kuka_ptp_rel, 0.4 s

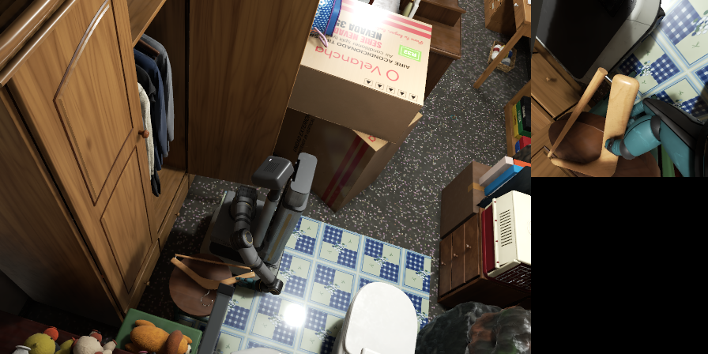R joints -95 74 45 87 -77 100 -11, -26 333 457, 100 1 0, 0 0 -100, 14, tips 13 25 104, 18 52 105, 3 51 105. Torso joints 185. Camera -18 1048 2543, 1 -55 -84, -95 -26 16

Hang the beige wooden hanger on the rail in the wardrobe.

GRIP(0.0)
SET_thumb({thumb_x 2.1, thumb_y 20.7, thumb_z -8.5})
SET_index({index_x -0.9, index_y -13.8, index_z -6.3})
SET_middle({middle_x 0.9, middle_y -6.7, middle_z -3.5})
